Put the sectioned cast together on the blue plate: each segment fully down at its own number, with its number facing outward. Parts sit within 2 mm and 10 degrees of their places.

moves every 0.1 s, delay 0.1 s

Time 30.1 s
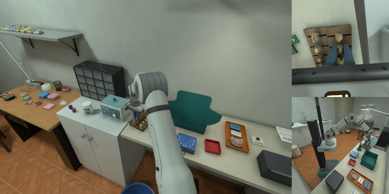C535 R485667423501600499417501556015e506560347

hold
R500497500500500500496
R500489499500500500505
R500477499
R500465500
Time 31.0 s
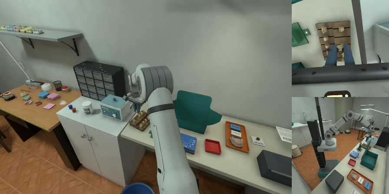C535 R488646421501600500417501556014e509551339

R546463475500498500500
R552471472500498500500
R555479470499497499500
R557487470499497499500
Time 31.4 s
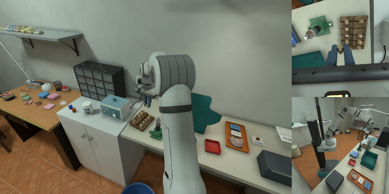C535 R506629411500600500415500553014e519538326

R558494469500498500500
R559499468500498500500
R558504468500497499500
R557509470500497499500
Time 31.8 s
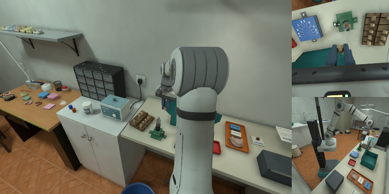C535 R531626398500600500413500550014e528531313

R556516471499498500500
R554525472499498500500
R548534475500498499500
R538543480500498499500
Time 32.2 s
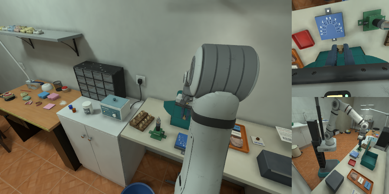C535 R555633385500600499411500546014e535529307

R525547486500498499500
R512545494
R504537498
R501528500500500500500
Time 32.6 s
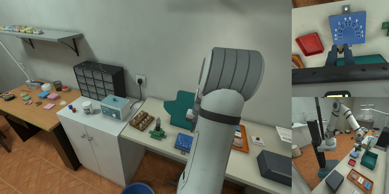C535 R567652379501600500410501544014e542532313

R500518500
R500508500
R500503500
hold
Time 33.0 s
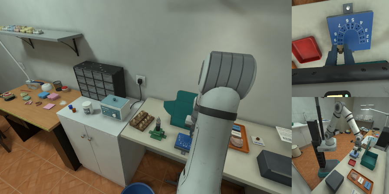C535 R567660379501600500410501544014e544535318

R500500500
hold
hold
R500503501
R501506502
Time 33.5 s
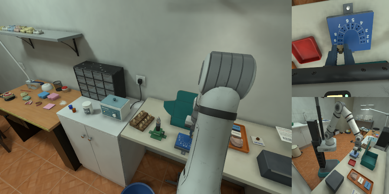C535 R567661379501600500410501544014e544535318

R501506502
R501504501
R500504500
R500505500
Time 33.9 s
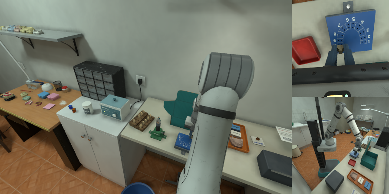C535 R568663380501600500410501544014e545537320

hold
hold
hold
hold
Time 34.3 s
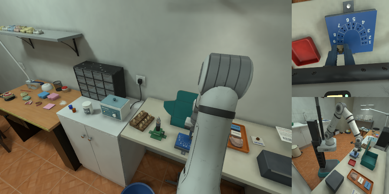C535 R568664380501600500410501544014e545537321

R500502500
R500505500
R500506500
R500504500
hold
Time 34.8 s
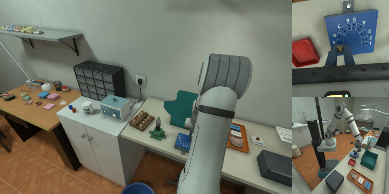C535 R568666380501600500410501544014e546538322

hold
R500501500500500500512
hold
hold
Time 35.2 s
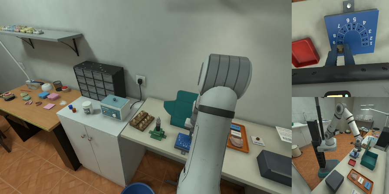C535 R568666380501600500410501544018e546538322

hold
R500493499
R500482499
R494472496
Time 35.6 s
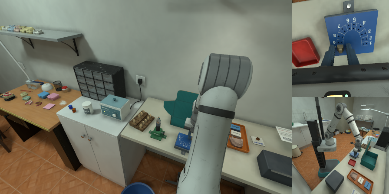C535 R567664379501600500410501544026e545538321

R485467490
R471471483500501500500
R456480477500502500500
R446488477499502500500
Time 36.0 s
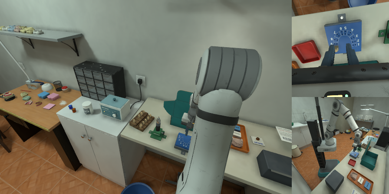C535 R558652374501600500411501545026e539531311

R441491481499502500500
R440494488500503501500
R439496496500503501500
R439498508499503501500
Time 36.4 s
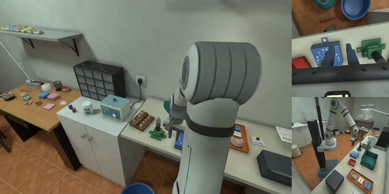C535 R533648367501600500412501548026e529526301

R441499521499503501500
R447502533500503501500
R455503542500502501500
R463505550500502501500
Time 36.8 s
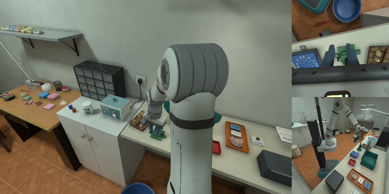C535 R510648377501600499414501552026e521528306

R470507555500503501500
R477510556500503500500
R485511555500502500500
R491513548501502501500
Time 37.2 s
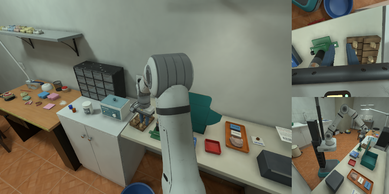C535 R498651400501600498416502555026e515538324

R495516538
R498518524
R499518510
R500512502
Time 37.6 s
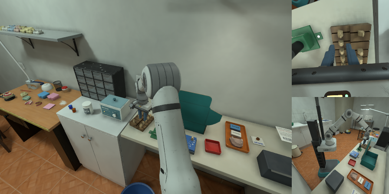C535 R496658414500600498417501556026e512548337

R501505499
hold
hold
hold
R500510500
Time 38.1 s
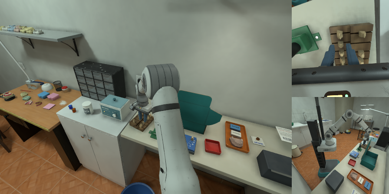C535 R496660414500600499417501556026e512550339

R500520500
R500522500
R500517500
R500510500
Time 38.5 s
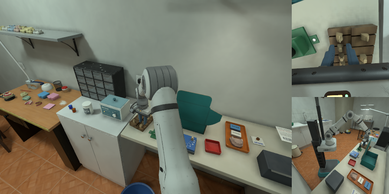C535 R496667414500600499417501556026e512553342

R500504500
R500501500
hold
hold
